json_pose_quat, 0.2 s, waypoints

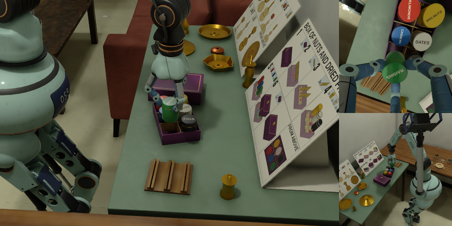R 406 -123 903, 0 0 -100, 100 1 0, 37, tips 0 -28 145, 22 13 145, -23 13 145. Base. Camera 460 -941 1476, -6 80 -60, 100 7 0
{"arm": {"position": [0.406, -0.123, 0.903], "rotation": [0.001, -0.705, -0.710, 0.000], "gripper": 0.037, "thumb": [0.000, -0.028, 0.145], "index": [0.022, 0.013, 0.145], "middle": [-0.023, 0.013, 0.145]}, "base": [0.000, 0.000, 0.000]}

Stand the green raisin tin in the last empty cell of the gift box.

{"arm": {"position": [0.406, -0.121, 0.892], "gripper": 0.022, "thumb": [0.000, -0.008, 0.136], "index": [-0.003, -0.002, 0.130], "middle": [0.002, -0.001, 0.131]}}
